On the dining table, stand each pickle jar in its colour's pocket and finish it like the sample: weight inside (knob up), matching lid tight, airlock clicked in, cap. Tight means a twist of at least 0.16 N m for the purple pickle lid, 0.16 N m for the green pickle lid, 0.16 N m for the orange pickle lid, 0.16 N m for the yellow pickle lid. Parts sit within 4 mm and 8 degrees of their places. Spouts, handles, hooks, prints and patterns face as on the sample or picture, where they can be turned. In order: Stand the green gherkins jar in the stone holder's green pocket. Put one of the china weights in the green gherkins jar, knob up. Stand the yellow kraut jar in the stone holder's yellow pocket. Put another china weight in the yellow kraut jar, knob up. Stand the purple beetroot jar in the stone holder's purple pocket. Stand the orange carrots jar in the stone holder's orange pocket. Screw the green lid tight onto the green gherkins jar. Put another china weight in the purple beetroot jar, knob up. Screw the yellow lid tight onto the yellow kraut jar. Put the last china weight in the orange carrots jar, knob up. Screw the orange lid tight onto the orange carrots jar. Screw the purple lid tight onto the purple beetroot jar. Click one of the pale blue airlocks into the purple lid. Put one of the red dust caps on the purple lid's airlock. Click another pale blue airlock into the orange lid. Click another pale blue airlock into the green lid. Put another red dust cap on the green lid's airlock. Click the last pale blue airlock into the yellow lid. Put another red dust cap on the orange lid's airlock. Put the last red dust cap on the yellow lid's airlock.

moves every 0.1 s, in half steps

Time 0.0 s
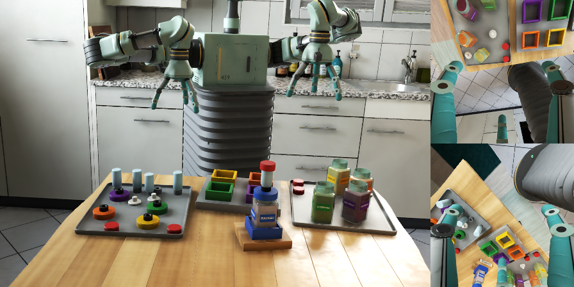C516 R469569600500600500596500529142t500418647i571541647m429541647e402529611 L574551578500600500404500471142t500582647i571459647m429459647e610502637

R498498502 L498498502
B503500499
B511499496
B522499492
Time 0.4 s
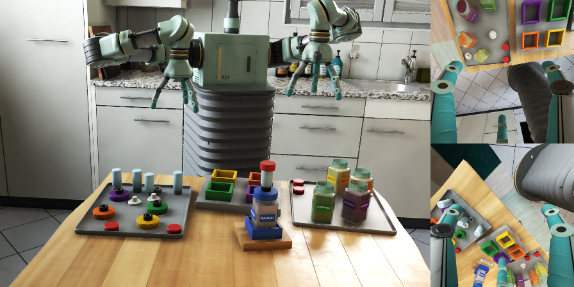C516 R469568600500600500596500528142t500418647i571541647m429541647e402529610 L574550576500600499404500472142t500582647i571459647m429459647e610502635

B533498489
R499506488 B541498486
B548497484
B552497482
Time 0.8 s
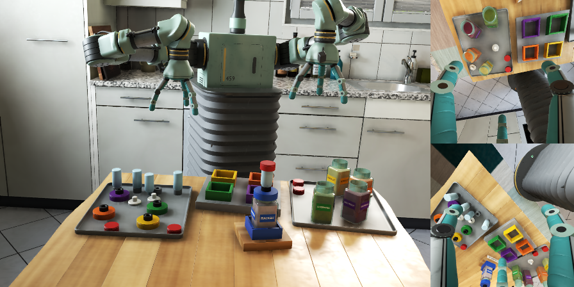C516 R469568586499600500597501525142t500418647i571541647m429541647e402530600 L573550558499600499403499475142t500582647i571459647m429459647e609502616

B553497480
B551497480
B547497481
L514504498 B540497483
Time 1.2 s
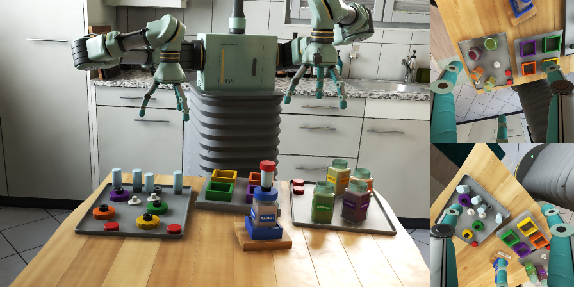C516 R464569571501600500598499520142t500418647i571541647m429541647e402530585 L567549538501600499402501480142t500582647i571459647m429459647e608502591

B531499488
B522500493
hold
hold
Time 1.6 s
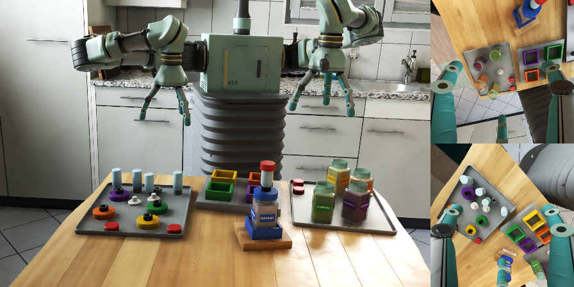C516 R466569560500600501598500518142t500418647i571541647m429541647e402530577 L568551525500600500402500482142t500582647i571459647m429459647e609503579

hold
hold
hold
hold
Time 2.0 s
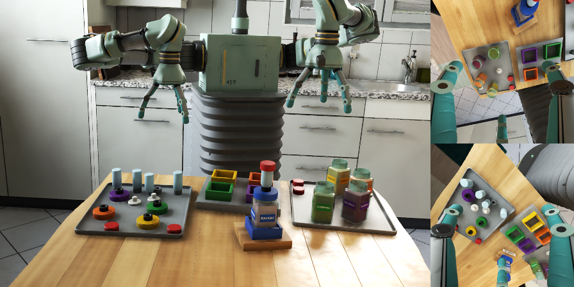C516 R465568563500600500598500518142t500418647i571541647m429541647e402530578 L567550528500600499402500483142t500582647i571459647m429459647e608503580

hold
hold
hold
hold
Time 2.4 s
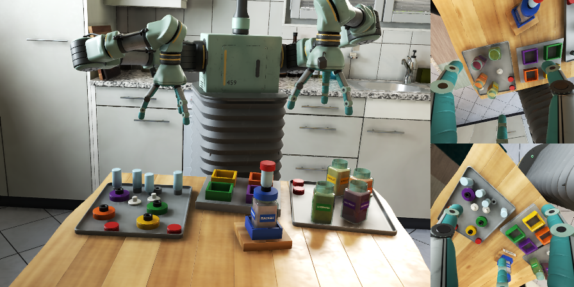C516 R465569562500600500598500518142t500418647i571541647m429541647e402530578 L567550527500600500402500482142t500582647i571459647m429459647e608503579

hold
hold
hold
hold
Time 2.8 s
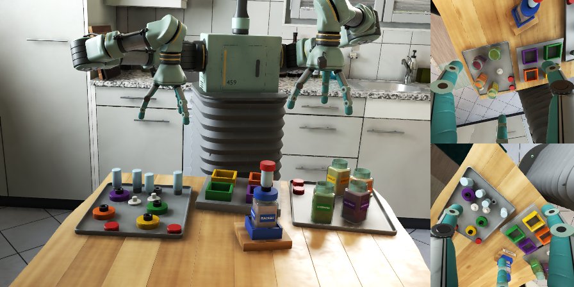C516 R465569562500600500598500518142t500418647i571541647m429541647e402530578 L567550527500600500402500482142t500582647i571459647m429459647e608503579

R502502498
E512501
E533502
E551503
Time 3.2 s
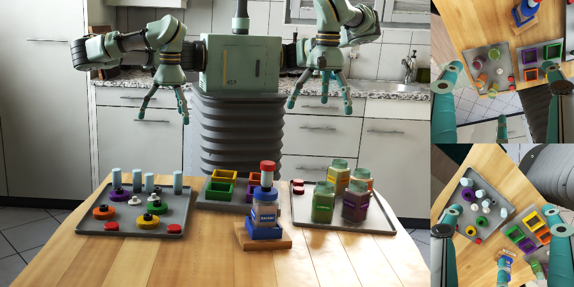C516 R465569562500600500598500518142t500418647i571541647m429541647e402530578 L567550527500600500402500482142t500582647i571459647m429459647e608503579

E551503
hold
R502502496
hold
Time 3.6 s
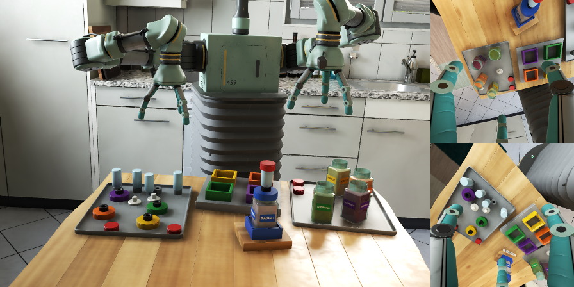C516 R465569562500600500598500518142t500418647i571541647m429541647e402530578 L567550527500600500402500482142t500582647i571459647m429459647e608503579

hold
hold
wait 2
R496510489500496500500t500507500i494496500m506496500 L505514493500490500500t500492500i493504500m507504500
R489524482500492500500t500512500i490494500m510494500 L508530489500476500500t500488500i489506500m511506500
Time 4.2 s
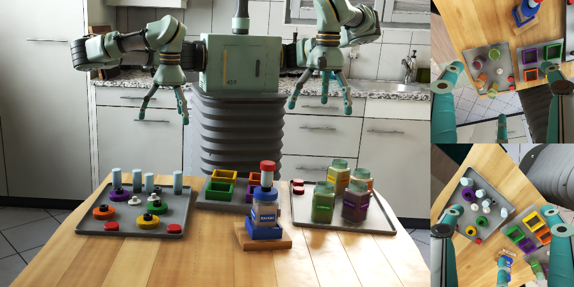C516 R465569561500600500598500518139t500422647i567539647m433539647e402530578 L567551527500600500402500481139t500578647i567461647m433461647e608503579

R474548463500484500500t500511500i490494500m510494500 L511562484500452500500t500489500i490506500m510506500
R461570446500476500500t500509499i491495499m509495499 L516590478500428500500t500491500i491505500m509505500
R447590432500470500500t500506500i491495500m509495500 L519616473500408500500t500494500i490506500m510506500
R439600422500466500500t500505500i490495500m510495500 L522634469500394500500t500495500i490506500m510506500
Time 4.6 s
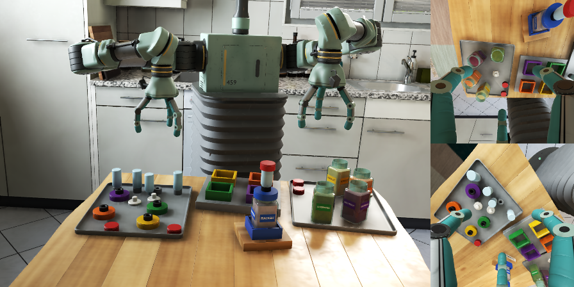C516 R459579554500600500596500530113t500434647i555532647m445532647e399533581 L569563524500600500414500449112t500566647i554469647m446469647e610510578

R433608417500462502500t500506500i490494500m510494500 L522642467500386502500t500495500i491505500m509505500
R431610417500462502500t500507500i490494500m510494500 L524646468500384502500t500493500i490506500m510506500
R431612417500462502500t500508500i490494500m510494500 L524642470500386502500t500492500i490506500m510506500
R435614421500464500500t500508500i490494500m510494500 L521632471500392500500t500492500i490506500m510506500
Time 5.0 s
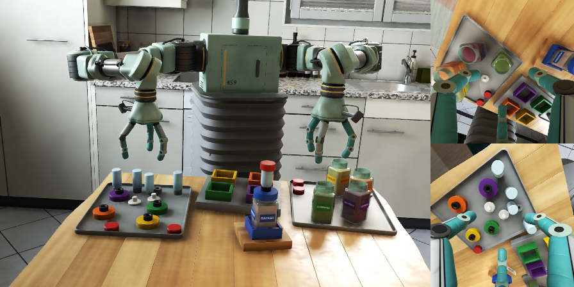C516 R449595542500600501588500547089t500442647i543525647m457525647e397539583 L573583520500600500456500410089t500558647i543475647m457475647e611525576

R446620436498470500500t500508500i490494500m510494500 L517608475500412500500t500492500i490506500m510506500
R461622455498478500500t500508500i490494500m510494500e489526518 L512582480500434500500t500492500i496502500m504502500e511556504
R478608474498488502500t500509500i489494500m511494500e493532515 L509550485t500491500i495503500m505503500
R490584486t500511500i489494500m511494500 L506528491500480500500t500490500
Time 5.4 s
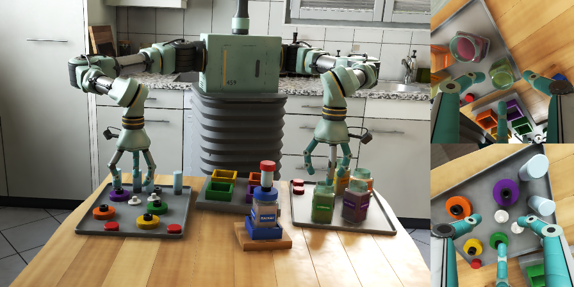C516 R444610536500600501582499557067t500451647i533519647m467519647e398544584 L574595518500600500488500401073t500549647i537479647m463479647e610536575

R499552494t500512500i489494500m511494500 Lt500497499i495503499m505503499
Rt500512500i489494500m511494500 Lt500485497i479512493m521512493
Rt500512500i495497500m505497500 Lt500497500i498501500m502501500
Rt500513500i495497500m505497500 Lt500486497i487507496m513507496
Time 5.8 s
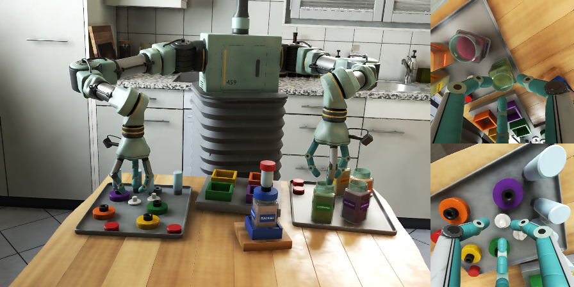C516 R443616535500600500582500557039t500466647i521512647m479512647e398547584 L574596518500600500491500400045t500537645i523486644m477487644e610537575

Rt500513500 Lt500502501i510494503m490494503
Rt500504498i492495497m508495497
Rt500513494i480488489m520488489
Rt500504499i495497498m505497498
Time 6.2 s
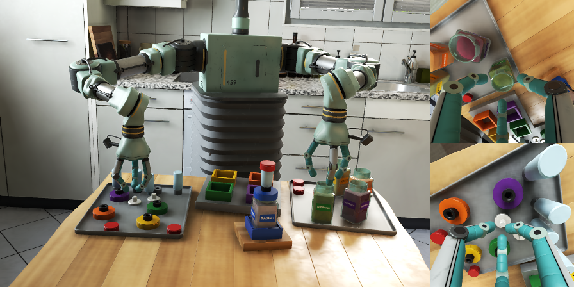C516 R443616535500600500582500557010t500481644i509505642m491505642e398547584 L574596518500600500491500400059t500538646i532481647m468481647e610537575

R501502496t500511497i491495495m509495495 L503504494
R501504494t500496503i511507505m489507505 L503506492
L504506490
R503504494t500494503i510506505m490506505
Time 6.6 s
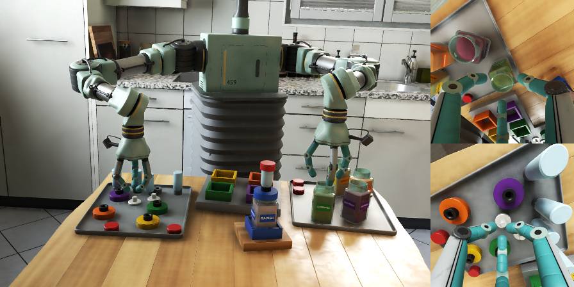C516 R443616535500600500582500557021t500480646i515509645m485509645e398547583 L574596518500600500491500400061t500538646i533481647m467481647e610537575

L503506492
hold
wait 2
L501510496
L498516498
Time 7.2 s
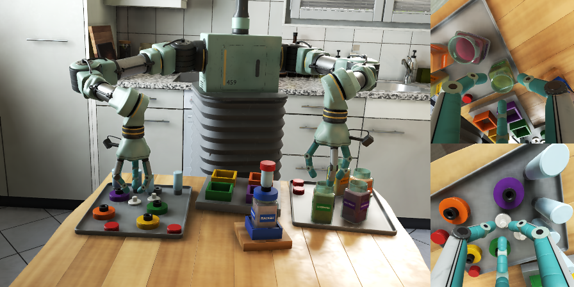C516 R443616535500600500582500557026t500479647i518510647m482510647e399547583 L574596518500600500491500400061t500538646i533481647m467481647e610537575

L496530499
L496540499
L498542498
L499536496
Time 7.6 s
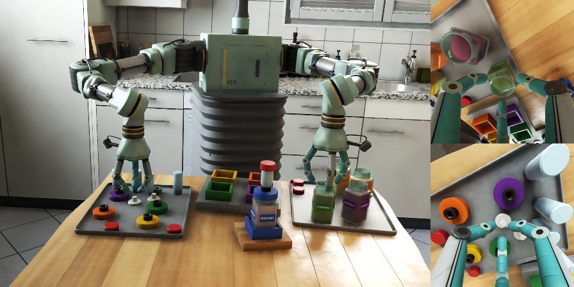C516 R443616535500600500582500557026t500479647i518510647m482510647e399548583 L574600518500600500491500400061t500538646i533481647m467481647e610540575

L501524496
hold
hold
hold
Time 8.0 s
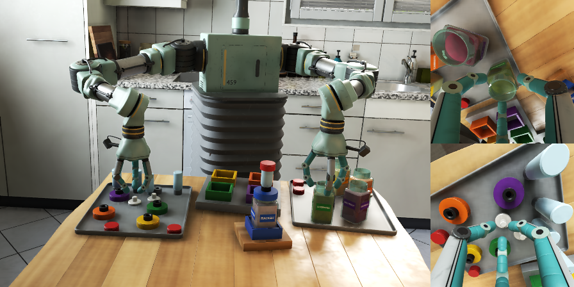C516 R443616535500600500582500557026t500479647i518510647m482510647e399547583 L574603518500600500491500400061t500538646i533481647m467481647e610542575

hold
Lt500495500i495503500m505503500
hold
hold
Lt500496500i495503500m505503500
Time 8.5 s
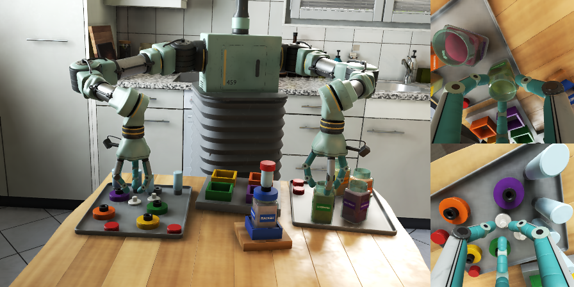C516 R443616535500600500582500557026t500479647i518510647m482510647e399547583 L574603518500600500491500400052t500534646i529483647m471483647e610542575

Lt500496500
Lt500499500i498501499m502501499
Lt500492498i490506496m510506496
L501504494t500486495i482511492m518510492
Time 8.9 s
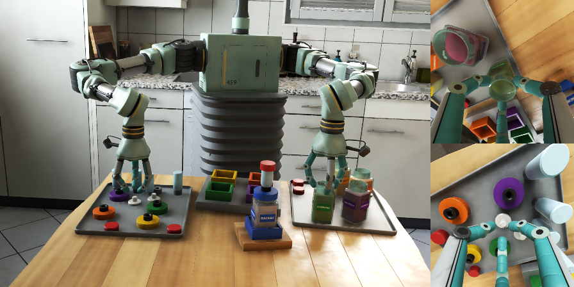C516 R443616535500600500582500557026t500479647i518510647m482510647e399547583 L574603518500600500491500400043t500530646i525485646m475486646e610542575

Lt500481492i476514488m524514488
Lt500483493i478513489m522513489
L501496494t500485494i479512490m520512490
L501482494i480511491m519511491
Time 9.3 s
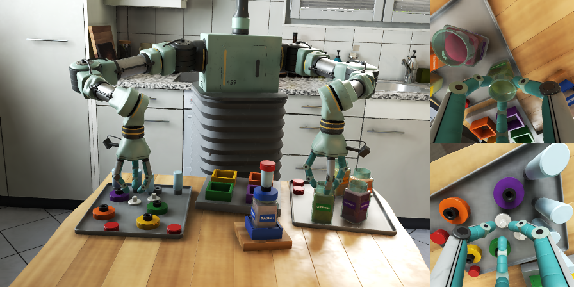C516 R443616535500600500582500557026t500479647i518510647m482510647e399547583 L574603518500600500491500400041t500529646i524486646m476486646e610542575

L490462498t500486495i481510492m518511492
L468436507
L440424518500498500500m517511492
L410420527t500487495i482510492
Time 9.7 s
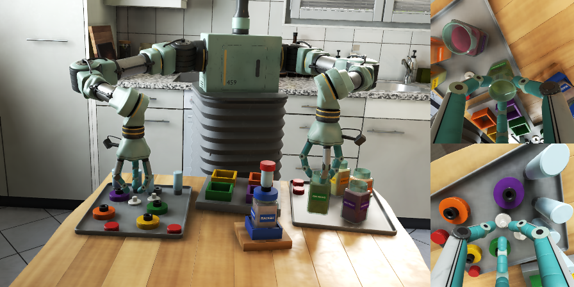C516 R443616535500600500582500557026t500479647i518510647m482510647e399547583 L569595520500600500491500400041t500529646i524486646m476486646e609537575

L388430535500496500500t500487496m517510493
L375442539t500488496i483509493m516510493
L368458544e448480483
L362474545502496500500i484509493m515509493e438490483
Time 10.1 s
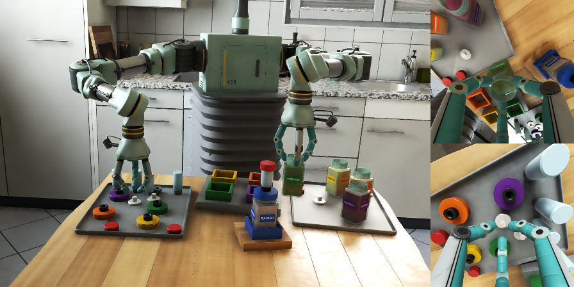C516 R443616535500600500582500557026t500479647i518510647m482510647e399547583 L551586526500600499493499400041t500530646i524486646m476486646e603532572

L360486546t500489496i485508494m515508494e424496481
L358496546502496500500i486508494
L358498546500496500500m514508494
L358500546
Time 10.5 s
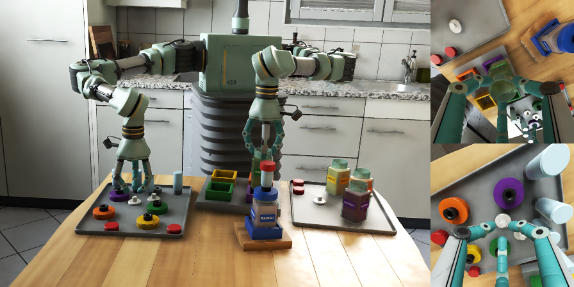C516 R443616535500600500582500557026t500479647i518510647m482510647e399548583 L530585533501600500495500400041t500530646i524486646m476486646e590533569

L360500544500496502500i486507494
L364502543
L384502538
L407504530500498502500
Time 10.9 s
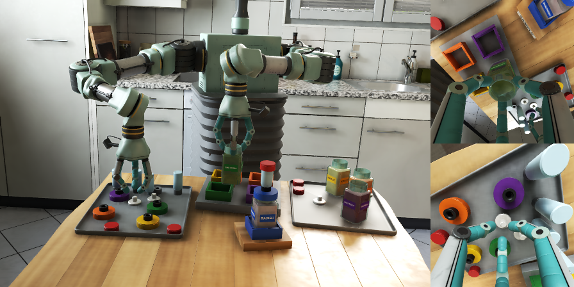C516 R443616535500600500582500557026t500479647i518510647m482510647e399548583 L510585540500600500496500400041t500529646i524486646m476486646e575533568

L440502520
hold
hold
hold
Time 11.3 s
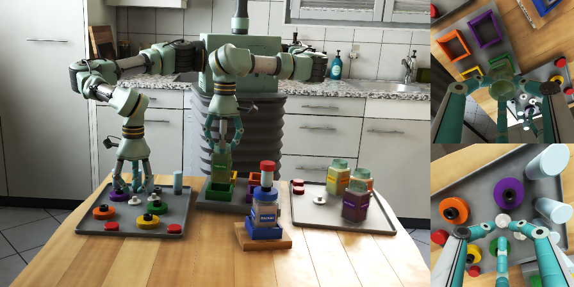C516 R443616535500600500582500557026t500479647i518510647m482510647e399548583 L505586542500600500497500400041t500530646i524486646m476486646e569533568

hold
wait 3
L498500498
hold
hold
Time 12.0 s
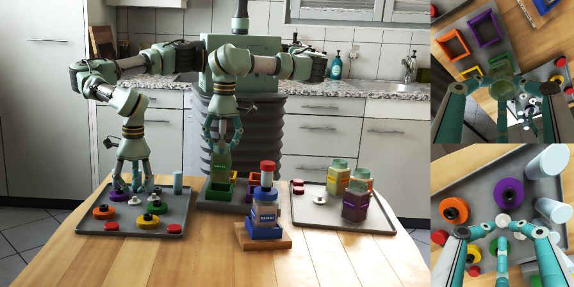C516 R443616535500600500582500557026t500479647i518510647m482510647e399548583 L504586542500600500497500400041t500530646i524486646m476486646e569533568

hold
hold
R502508498 L503508496500498500500
R502516498 L502520498500496500500
R502530500 L502538498500494500500
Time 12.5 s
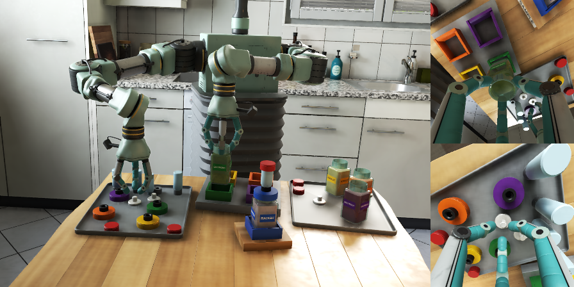C516 R443617535500600500582500557026t500479647i518510647m482510647e399548583 L504587542500600499498499400041t500530646i524486646m476486646e569534568

R502540500 L502552498
R502540500 L500558498
R502534498 L501554496
L500544498
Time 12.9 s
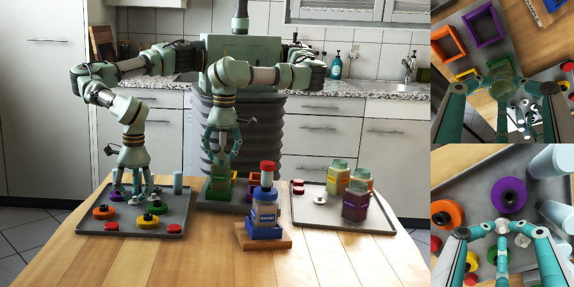C516 R443622535500600500582500557026t500479647i518510647m482510647e399550583 L504595542500600500500500400041t500530646i524486646m476486646e569539568

L501534496
R503506496 L500522498
hold
hold
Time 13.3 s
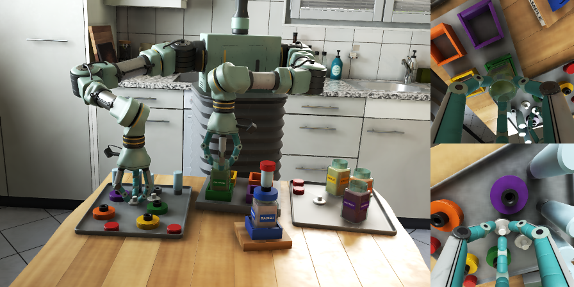C516 R444623535500600500582500557026t500479647i518510647m482510647e399551583 L504598542500600499500499400041t500530646i524486646m476486646e569542569

hold
Rt500504500i496498500m504498500 L500506498t500492497i489506496m511506496
Rt500505500i496497500m504497500 Lt500497499i496502499m504502499
Rt500505500i495497500m505497500 Lt500501500i501499500m499500500
Rt500505500i495497500m505497500 Lt500502500i502498500m498499500
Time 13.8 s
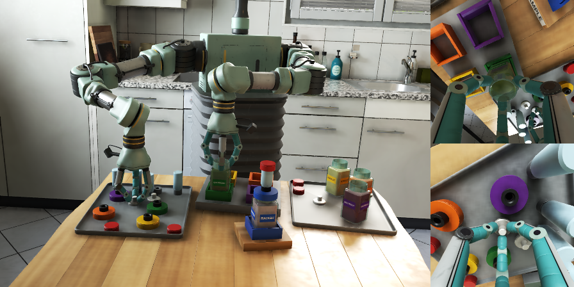C516 R444623535500600500582500557017t500483647i515508647m485508647e399551583 L504598542500600499500499400043t500531646i525486646m475486646e569542569

Rt500501500i499499500m501499500 Lt500502500i503498500m497498500
Rt500509496i489494494m511494494 Lt500503500i503498500m496497500
Rt500516491i479488486m521488486 Lt500507500i506496500m493496500
Rt500518490i477487484m523487484 Lm494496500
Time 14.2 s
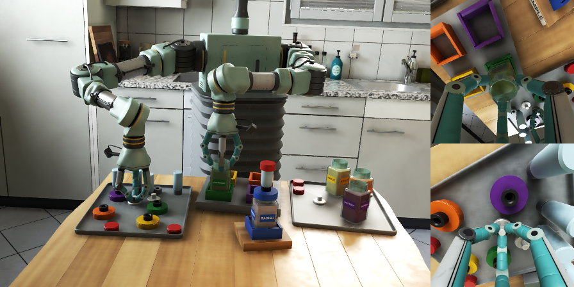C516 R444623535500600500582500557009t500487646i511506646m489506646e399551583 L504598542500600499500499400052t500535646i529484646m471483646e569542569

Rt500519489i476486482m524486482 Lt500503500i504497500
Rt500520488i475486481m525486481
R502500498 L501500496
R507490497i476486482m524486482 L501488496
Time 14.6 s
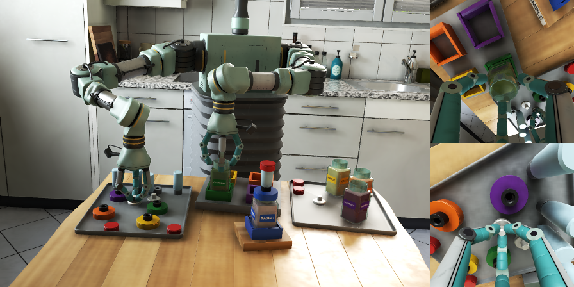C516 R444623535500600500582500557007t500488645i510506645m490506645e399551583 L504598542500600499500499400061t500539646i533481646m467481646e569542569

R514474498 L503472496
R536448500i475486481m525486481 L514442500500496500500e517462497
R562426503 L533424506502490500500
R592414508 L570432516502478500500
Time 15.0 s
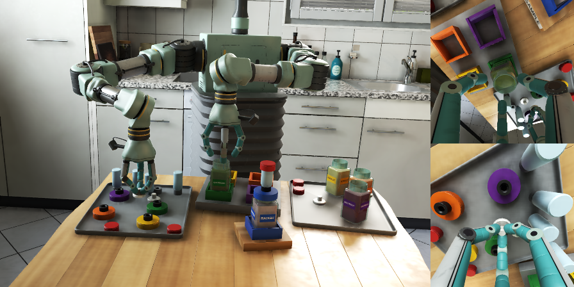C516 R447617536500600500582500557007t500488645i510506645m490506645e400549582 L505592543500600499501499400061t500539646i533481646m467481646e571538568

R612412510i475485481m525485481 L607456525502466500500
R626414512 L635484532500458500500
R632416511 L648500536500452500500
R634418511 L652508539500452500500
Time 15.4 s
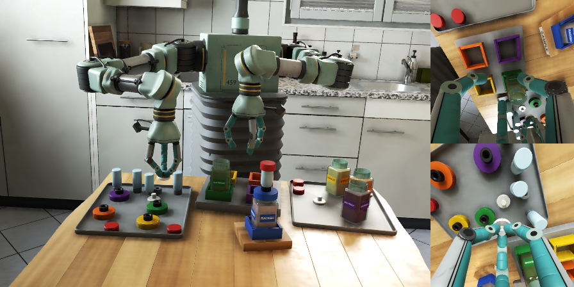C516 R466603538500600500582501557007t500488645i510506645m490506645e408545573 L525586548500600499522499403061t500539646i533481646m467481646e588537569

R632418513 L653512541502450498500
R632420513 L653514541502450498500e646524548
R636424514 L653514541502450500500
R638440514 L653514541502450500500
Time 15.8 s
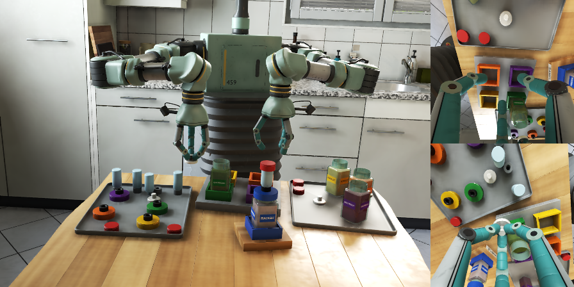C516 R486591540500600500582501557007t500488645i510506645m490506645e420541563 L547588554500600499546500411061t500539646i533481646m467481646e610541575

R636456514 L653514541502452500500
R614476512 L653514541500452500500
R588488507 L653514541502452498500
R554496503 L651514541500450498500
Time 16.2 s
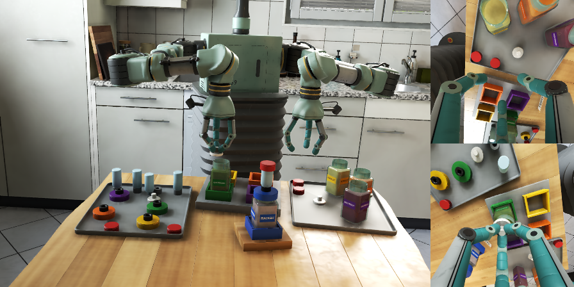C516 R501586542499600500582501557007t500488645i510506645m490506645e435538556 L567589560499600499564500423061t500539646i533481646m467481646e630544587

R528500501500500498500 L649514541502450498500
L644518538500452500500
L634524534500456500500
L605532527502466500500
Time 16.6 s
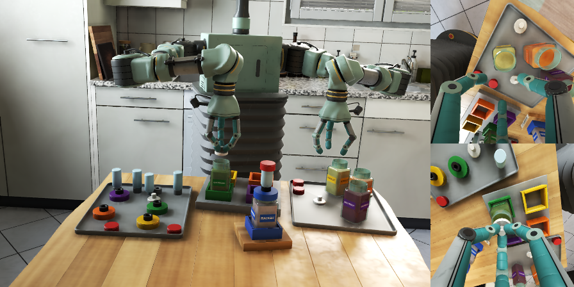C516 R504586542500600500582500557007t500488645i510506645m490506645e438538555 L591592566500600499583500444061t500539646i533481646m467481646e646545602

R501502496 L574534519502478498500
L539528509502488498500
L518518501500494498500
hold
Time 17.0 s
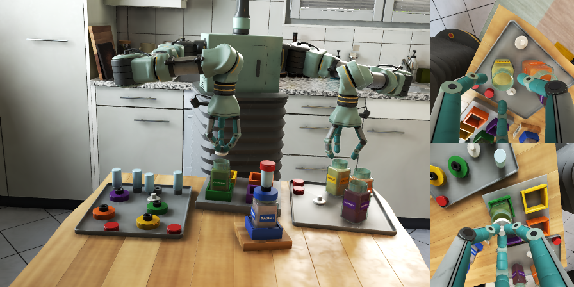C516 R504586542500600500582500557007t500488645i510506645m490506645e438538555 L598596568500600500586500450061t500539646i533481646m467481646e651547610

hold
hold
R501514496 L501510496
R501524496 L499518496
R501540496 L499532496
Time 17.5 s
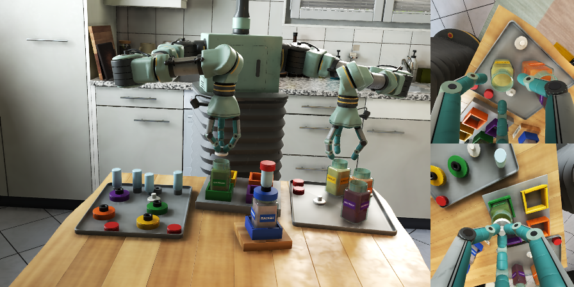C516 R504586542500600500582500557007t500488645i510506645m490506645e438539555 L598596568500600500587500450061t500539646i533481646m467481646e651548610

R501548496 L499542496
R501550496 L499544496
R501542496 L499538496
R501530496
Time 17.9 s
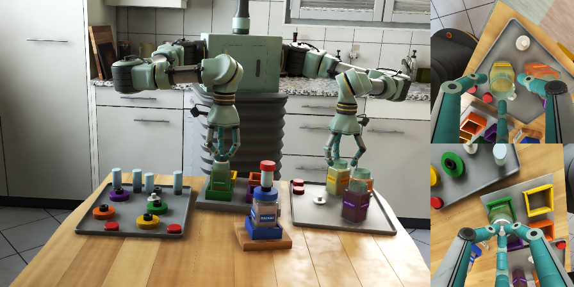C516 R504593542500600500582500557007t500488645i510506645m490506645e437543555 L598602568500600500587500450061t500539646i533481646m467481646e651551610

hold
L500508498
hold
L500504498
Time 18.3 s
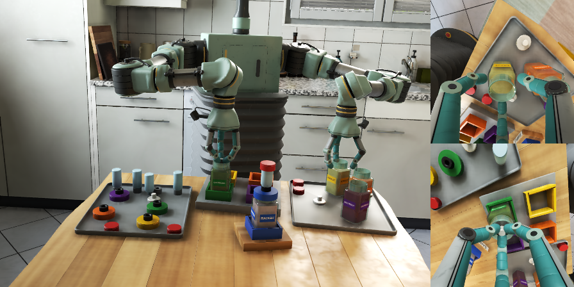C516 R505595542500600500582500557007t500488645i510506645m490506645e437544555 L598603568500600500587500450061t500539646i533481646m467481646e650552611

hold
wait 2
R500500498t500510495i487492492m513492492 Lt500492500i494504500m507504500
R498496498t500501500i499500500m501500500 Lt500497499i496503499m504503499
R498484498t500499500i501501500m499501500 Lt500485496i481511494m519511494
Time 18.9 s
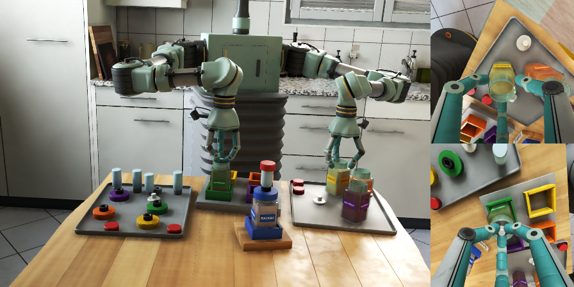C516 R504595542500600500582500557010t500486646i511506646m489506646e437544555 L598603568500600500587500450051t500534646i529484646m471484646e651552611

R490472496500502500500t500498500i502501500m498501500 Lt500496501i497502501m503502501
R462464495500512500500t500497499i503501499m498501499 Li503498502m497498502
R428468495500522500500t500495500i505503500m495503500 Lt500493498i489506496m512506496
R395494496500532500500t500494500i505503500m495503500 Lt500479490i471516484m529516484
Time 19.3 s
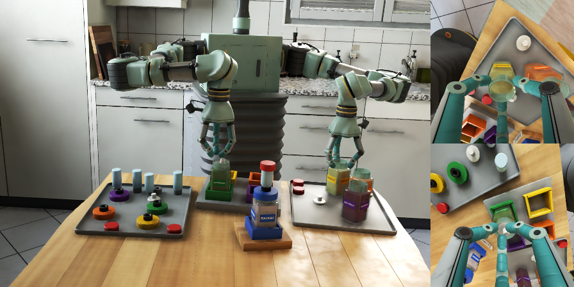C516 R499590542500600500585500552018t500482646i515508646m485508646e434541556 L598603568500600500587500450043t500529646i526485646m474485646e651552611

R377528497500538500500t500496501i504503501m496503501 L496502497t500474486i466520478m534520478
R369560497502540500500 L492490497500502500500t500478490i470516483m529517483
R369578495502540500500 L480478497500504500500t500480491i472515485m527516485
R371588495502540500500 L452464496500510500500t500481492i473514486
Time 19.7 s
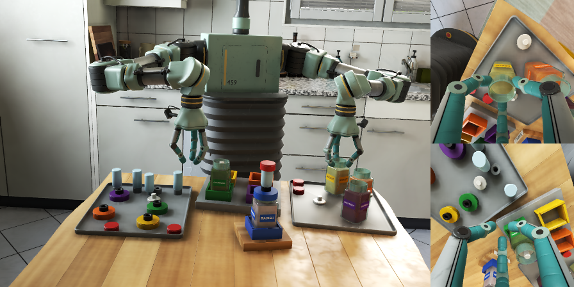C516 R480597542500600500594500534025t500479646i517510646m483510646e419545565 L597602568500600500586500449041t500528645i525486645m475486645e650551610

R375592496500540500500m499500500 L421454496500516500500t500482492m526515486
R379594497500538502500i501500500 L391448497500522500500i474514486
R387590496500536502500 L372448500500526500500m525515487
R409576496500528502500 L360450500500530500500
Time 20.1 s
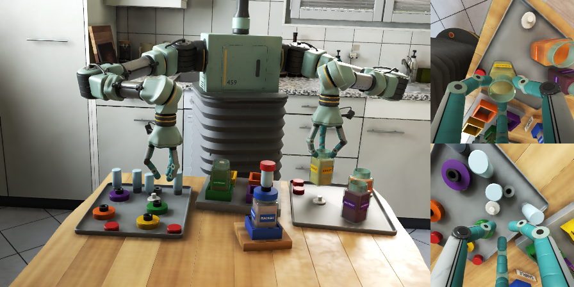C516 R465608542500600500598500518025t500479646i518510646m482510646e406551576 L584596568500600499581499442041t500528645i525486645m475486645e644548600

R434558496500520500500 L358454501502530500500
R460538497500512500500 L356456501502530500500e393482404
L356462501502530502500e380480408
L354470501500530502500e373486415
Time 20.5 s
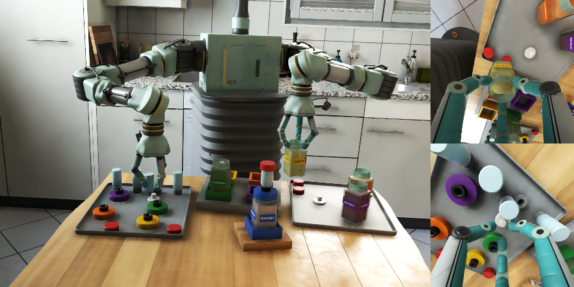C516 R456615542500600500600500509026t500479646i518510646m482510646e402553581 L560588569500600500570500429041t500528645i525486645m475486645e628546586

L352480500500532502500
L350488500500532500500
L348494500500532500500
L347496502500532500500
